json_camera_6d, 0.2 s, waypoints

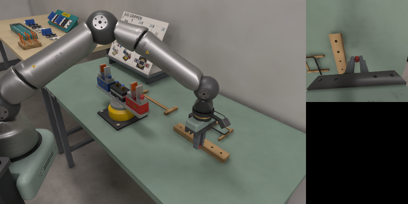R 161 149 826, 0 85 53, -75 35 -56, 15. Base. Camera 1433, 0 -85 -53
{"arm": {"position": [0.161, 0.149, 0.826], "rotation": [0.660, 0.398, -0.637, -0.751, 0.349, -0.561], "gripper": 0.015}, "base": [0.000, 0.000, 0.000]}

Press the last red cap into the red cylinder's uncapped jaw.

{"arm": {"position": [0.143, 0.093, 0.808], "rotation": [0.660, 0.399, -0.636, -0.751, 0.345, -0.563], "gripper": 0.000}, "base": [0.000, 0.000, 0.000]}
